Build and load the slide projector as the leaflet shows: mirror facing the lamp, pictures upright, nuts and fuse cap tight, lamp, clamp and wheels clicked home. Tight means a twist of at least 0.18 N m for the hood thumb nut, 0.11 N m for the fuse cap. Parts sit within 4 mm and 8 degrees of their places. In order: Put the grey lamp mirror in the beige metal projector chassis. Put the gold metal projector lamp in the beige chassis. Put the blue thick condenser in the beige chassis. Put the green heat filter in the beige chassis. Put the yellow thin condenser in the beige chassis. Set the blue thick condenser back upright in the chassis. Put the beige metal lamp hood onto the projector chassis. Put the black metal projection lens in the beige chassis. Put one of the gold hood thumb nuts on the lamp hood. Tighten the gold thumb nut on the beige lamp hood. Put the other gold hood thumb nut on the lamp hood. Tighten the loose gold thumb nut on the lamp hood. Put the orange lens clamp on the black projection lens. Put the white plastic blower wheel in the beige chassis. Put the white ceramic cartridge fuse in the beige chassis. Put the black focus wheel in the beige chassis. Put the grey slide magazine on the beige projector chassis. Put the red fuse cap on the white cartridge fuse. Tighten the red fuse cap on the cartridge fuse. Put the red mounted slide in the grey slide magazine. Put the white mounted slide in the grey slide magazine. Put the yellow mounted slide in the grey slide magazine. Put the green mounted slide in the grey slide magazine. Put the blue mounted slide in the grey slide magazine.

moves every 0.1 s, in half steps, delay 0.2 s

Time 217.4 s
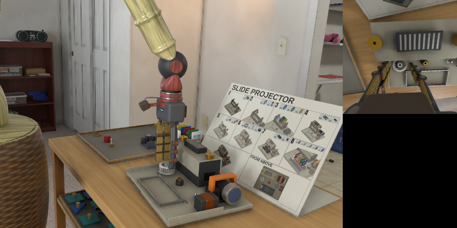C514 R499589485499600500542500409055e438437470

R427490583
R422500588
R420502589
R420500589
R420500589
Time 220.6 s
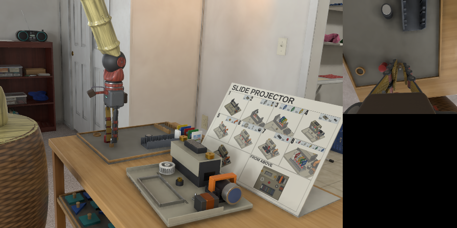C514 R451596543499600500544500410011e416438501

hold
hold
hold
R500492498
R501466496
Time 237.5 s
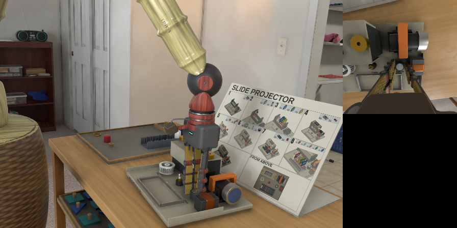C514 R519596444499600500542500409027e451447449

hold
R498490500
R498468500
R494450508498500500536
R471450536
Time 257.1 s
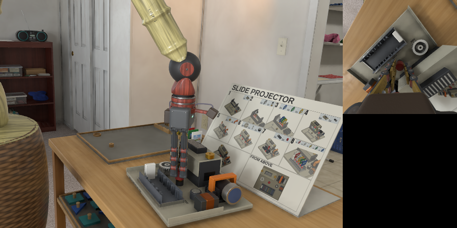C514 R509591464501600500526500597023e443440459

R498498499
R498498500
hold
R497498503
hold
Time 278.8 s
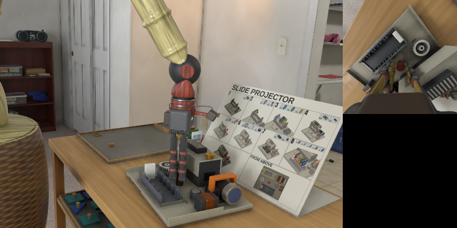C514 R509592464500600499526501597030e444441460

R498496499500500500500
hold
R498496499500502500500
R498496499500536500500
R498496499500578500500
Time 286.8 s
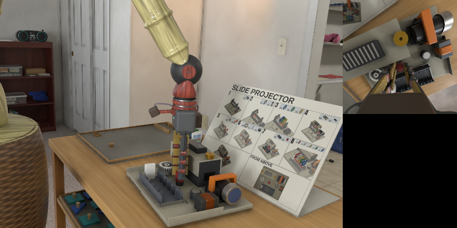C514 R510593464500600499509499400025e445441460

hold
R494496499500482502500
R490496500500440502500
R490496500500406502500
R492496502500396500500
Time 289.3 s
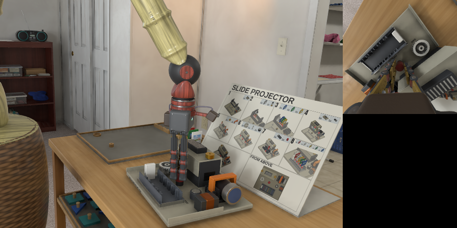C514 R509593464501600500525500597023e444441460

R495496497498600500500
R495496497498612500500
R493494497498614500500
R493496497498616500500
R493496497498616500500
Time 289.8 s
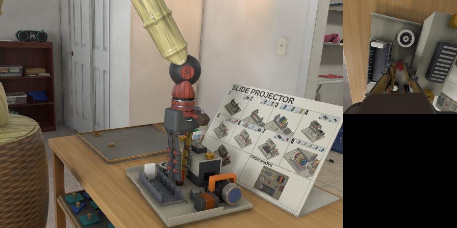C514 R510593465501600499589500545023e444441460

R491494498498614500500
R491494498500600502500
R489494498500572502500
R489494498500552502500
R489494498500544502500
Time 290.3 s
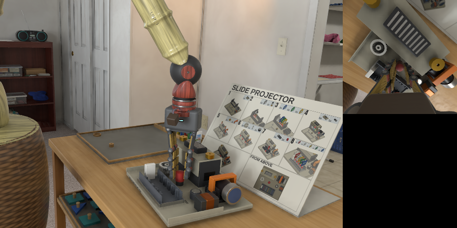C514 R510593464500600499590499456023e444441460

R489494498499544502500
R489494498499544502500
R490494500500542502500
R490494500500542502500
R490494500500544502500
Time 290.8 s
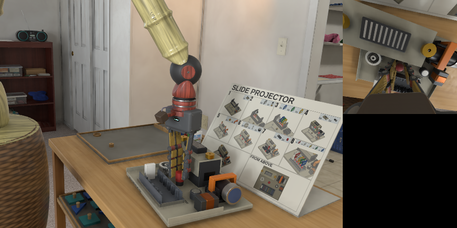C514 R510593464500600499566499425023e444441460

R488494501501544504500
R488494501500544502500
R488494501500542502500
R488494501503542503500
R488494501503544503500
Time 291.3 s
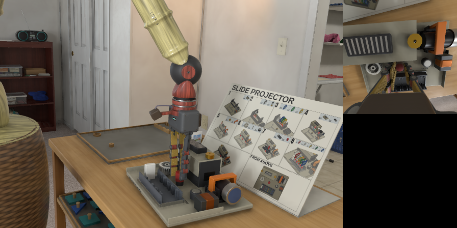C514 R510593464500600499532499405023e444441460

R488494503500536502500
R488494503500518502500
hold
hold
R496496501500500500500
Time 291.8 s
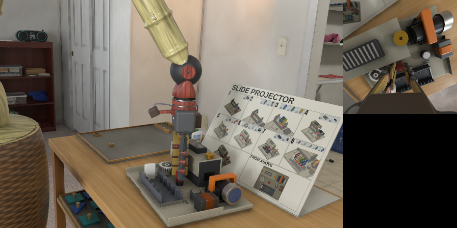C514 R510593464500600499509499400023e444441460

hold
hold
hold
R498498500500500500500
hold
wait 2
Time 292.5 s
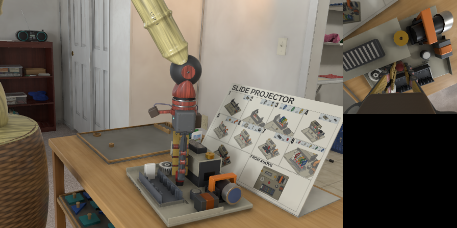C514 R510593464500600498509498400023e445441460

hold
hold
hold
hold
R498496500500500500510
R498496500500500500507
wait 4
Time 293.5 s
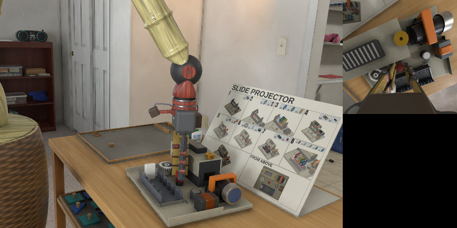C514 R510593464500600498509498400030e445441460

R496496499500498500500
R494496499502470501500
R490496502503432503500
R490496500500410502500
R494496501500406500500
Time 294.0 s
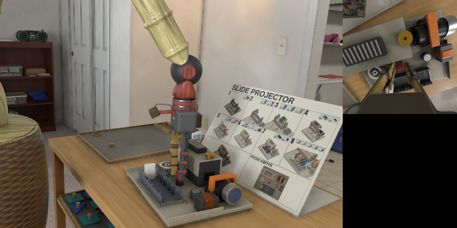C514 R509593464499600500534500406030e445441460

R498496500500406500500
R498496499500404500500
R498496499500404500500
R498496500500406500500
R498496500500406500500
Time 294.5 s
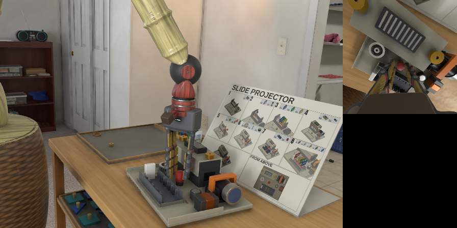C514 R509593464499600499591500459030e445441460

R498498500500408500470
R498496500500436500500
hold
hold
R498498499500500500500
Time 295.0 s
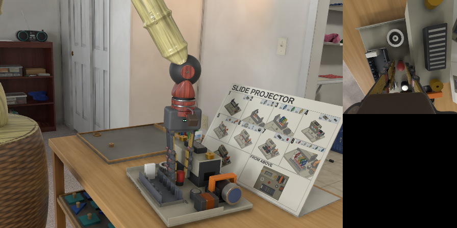C514 R509593464500600499595501531030e445441460

hold
hold
hold
hold
hold
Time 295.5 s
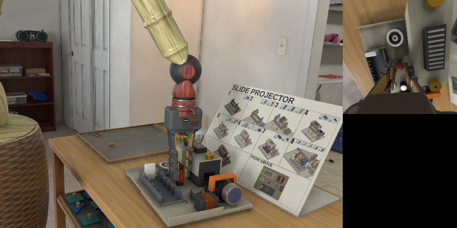C514 R510593464500600499595500531023e444441460

hold
R491496498500516500500
R491496498500534500500
R491496498499542502500
R491496498499544502500
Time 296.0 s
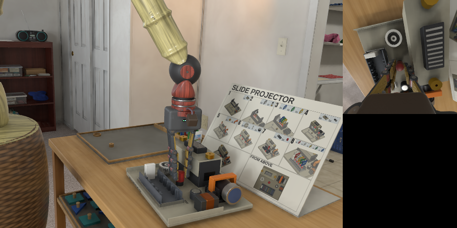C514 R510593464501600499598499519023e444441460

R491496498500544502500
R491496498500544502500
R491496498499544502500
R492496500499544502500
R490496500500544502500
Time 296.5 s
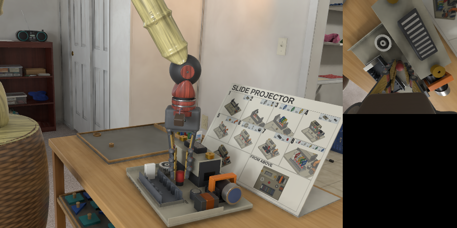C514 R510593464501600499598499479023e444441460

R490496500500544502500
R490496500500546502500
R490496500500546502500
R490496500500544502500
R490496500500544502500
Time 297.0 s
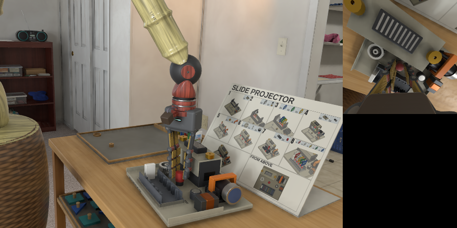C514 R510593464500600499584499445023e444441460

R490496500500544502500
R490496500500544502500
R490496500500544502500
R490496500500546502500
R490496502500546502500
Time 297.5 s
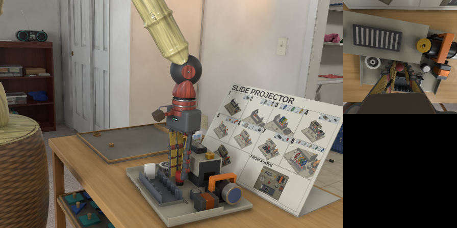C514 R510593464500600499552499415023e444441460

R490496502500544502500
R490496502500544502500
R490496502500544502500
R490496502500530502500
hold
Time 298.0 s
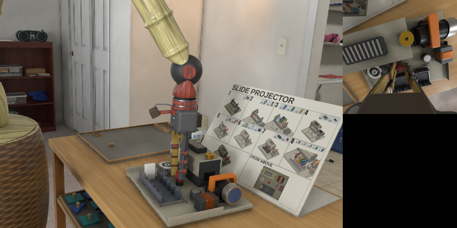C514 R510593464500600499513499401023e445441460

hold
R496496501500500500500
hold
hold
hold
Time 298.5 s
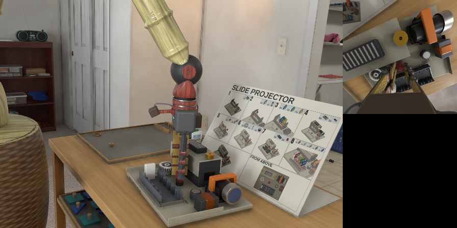C514 R510593464500600499509499400023e445441460

R498496500
hold
hold
hold
hold
R498496500500500500510
R498496500500500500507
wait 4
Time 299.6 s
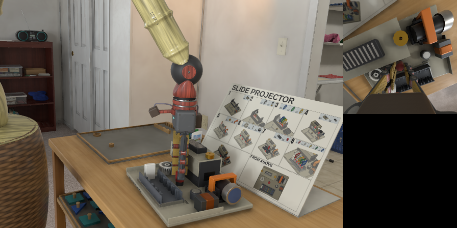C514 R510593464499600499509499400025e445441460

R494498499500484500500
R492496500502446501500
R490496502500416502500
R494496501500406500500
R496496501500404500500
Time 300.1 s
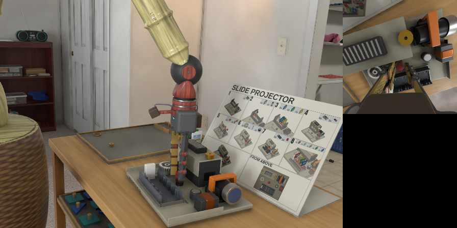C514 R509593464499600500535500406030e445441460

R498496499500404500500
R498496499500406500500
R498498500500406500500
R498498500500404500500
R498496500500404500500
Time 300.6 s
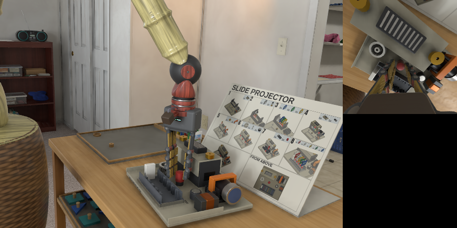C514 R509593464499600499595500469030e445441460

R498496499500424500470
R498496499500462500500
hold
hold
hold
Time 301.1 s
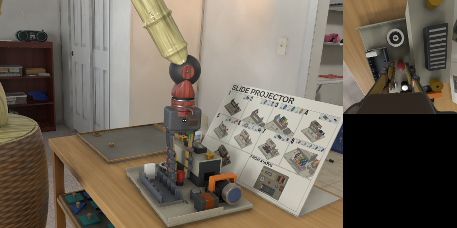C514 R509593464500600498595501531030e445441460

R496496501500500500500
R492496500
hold
hold
hold
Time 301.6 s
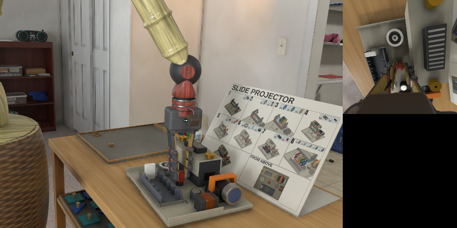C514 R510593464501600499595500531023e444441460

R492496500500508502500
R492496500500526502500
R492496500500540502500
R492496500500544502500
R492496500500544502500
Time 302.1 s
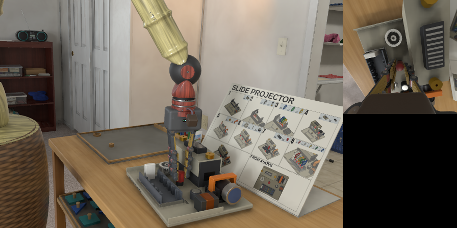C514 R510593464501600499598500519023e444441460

R492496500500544502500
R492496500500544502500
R490496500500544502500
R490496500500544502500
R490496500500544502500
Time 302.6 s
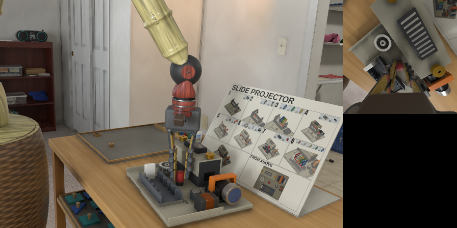C514 R510593464500600499598500482023e444441460

R490496500500544502500
R490496500500544502500
R490496502500546502500
R490496502500546502500
R490496502500544502500
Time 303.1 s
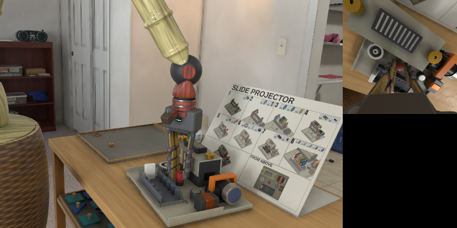C514 R510593464500600499581500442023e445441460

R490496502500544500500
R490496502500540500500
R490496502500530502500
R498496500500490500500
hold
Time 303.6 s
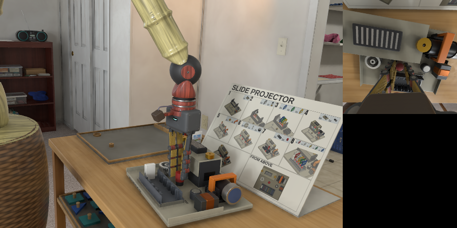C514 R509593464500600499554499416023e444441460

hold
hold
hold
R496496501500504500500
R496496501500510500500
R496496501500512500500
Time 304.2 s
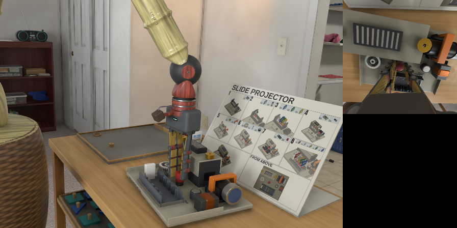C514 R510593464500600499559499420023e445441460

R496496501500512500500
R496496501500510500500
hold
hold
R496496501500500500510
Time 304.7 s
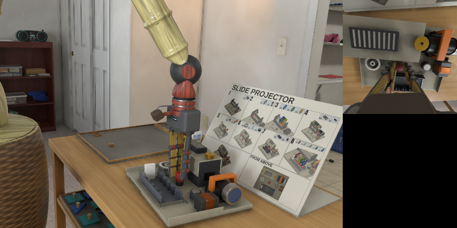C514 R510593464500600498553499415023e445441460

R496496501500500500507
hold
hold
hold
hold
R500492498
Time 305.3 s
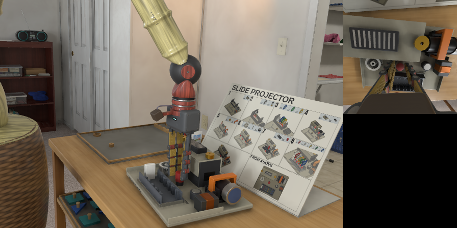C514 R509593464500600498553499415030e445441460

R498472500
R496446501500500500482
R497416505
R497402515
R502416551
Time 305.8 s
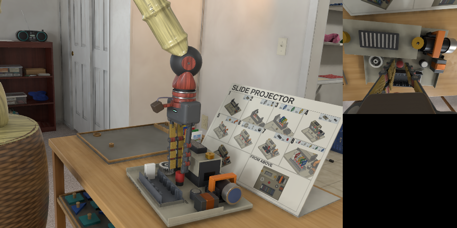C514 R509585464500600498553499415030e442438460

R507444591
R511474617500500502500
R513494624
R511504625
R509506623
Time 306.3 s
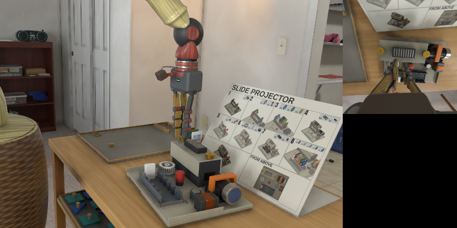C514 R512570488500600498552498415012e435432470

R509506623
R511506625
R513508624504498499500
R513508624
R513508624
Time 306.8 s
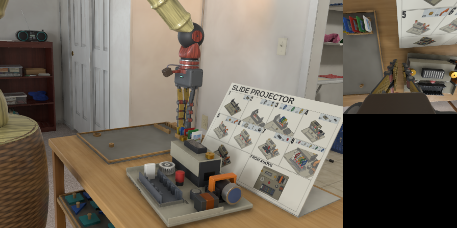C514 R516572522499600498553499415012e440440486

R515508622
R517508621
R516512620
R514524612502500501500
R513538596
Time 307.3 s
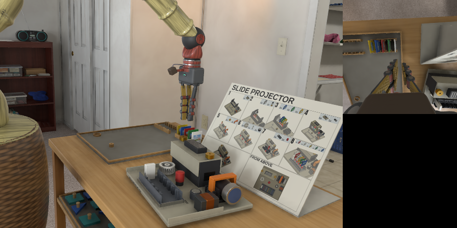C514 R520575556499600498553499415012e446453504

R509548564504500499500
R505546530
R500526508
hold
hold
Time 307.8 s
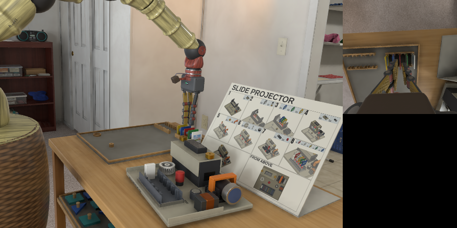C514 R522586571499600499553500415012e450466514

hold
hold
hold
R501498496
hold
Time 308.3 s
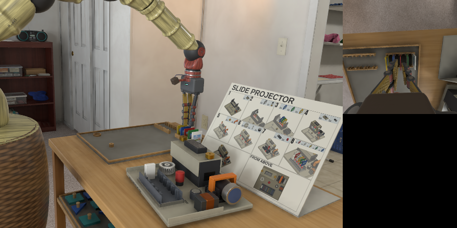C514 R522586571499600500553500415012e450466514

hold
R499496496
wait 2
R500508498
R500522498500498500500
R499526496
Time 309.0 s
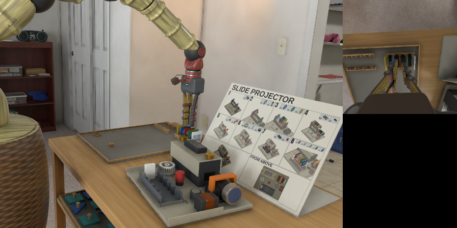C514 R523586571499600500553500415012e450466514

R500520498500500500488
R500508498
hold
hold
hold
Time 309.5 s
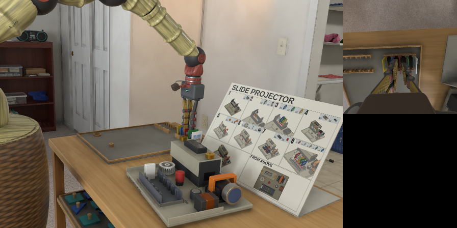C514 R523592571499600499553500415012e452469515

hold
hold
hold
R499492496
R499470496
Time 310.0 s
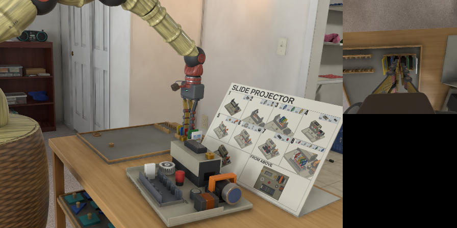C514 R523592571499600500553500415002e452469515

R497442495
R489414480
R478410458
R462436427500502500500
R447472399499504502500
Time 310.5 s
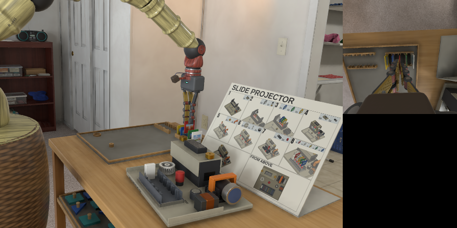C514 R522581569499600500553500416002e449462512

R441492389499504502500
R443496388499504502500
R444498388499504502500
R448498385498504500500
R453498382498506500500
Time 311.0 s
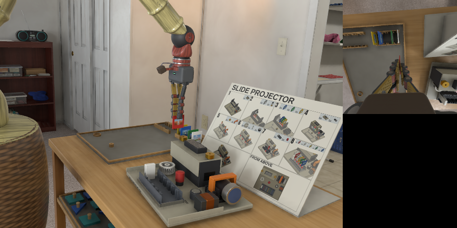C514 R507573541499600500551501414002e436440493

R459498380
R467500378499504502500
R473500377499506502500
R481498375496506501500
R484498374496504501500
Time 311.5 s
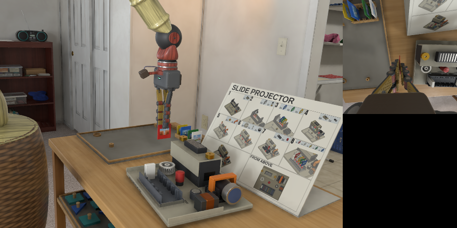C514 R496574509499600501547501412002e428430476

R489498375498504500500
R491500375498504500500
R494502380
R493506393496502499500
R495520427496502499500
